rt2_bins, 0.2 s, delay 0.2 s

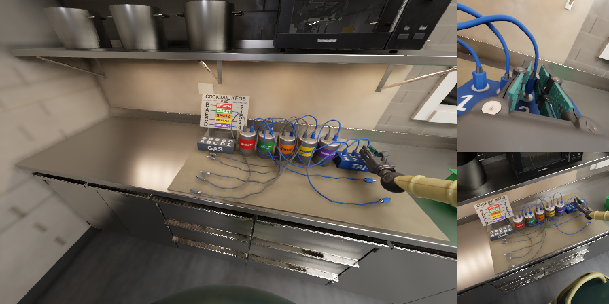R 893 -644 120, 100 -8 0, -8 -100 -2, 18. Base. Camera 137 10 604, 80 10 -60, 13 -99 0

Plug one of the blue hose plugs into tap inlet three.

0 128 128 121 128 128 128 254 128 128 128
